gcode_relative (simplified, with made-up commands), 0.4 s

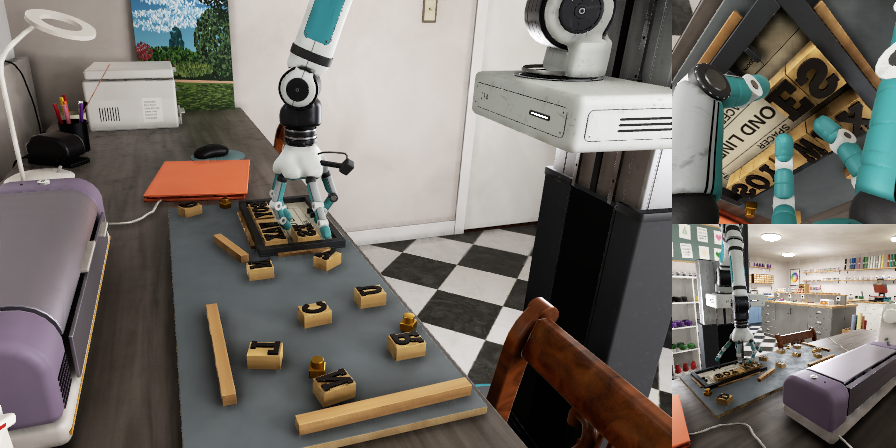R 494 -114 55, 0 0 -100, 100 -6 0, 50, tips 0 -32 147, 108 -35 134, 21 30 147, -18 25 145, -105 -34 136. Base. Camera 622 858 436, -18 -91 -37, -98 19 1

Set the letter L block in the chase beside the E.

G91 G1 X14.4 Y54.9 Z14.8 A0.0 B-0.1 C-3.8 S50.3
M100 (thumb) 0.0 -0.9 0.0
M100 (index) 3.4 -1.0 -3.6
M100 (middle) -0.9 -2.4 -0.4
M100 (ring) -1.2 1.9 1.0
M100 (little) -6.2 -2.0 -5.1
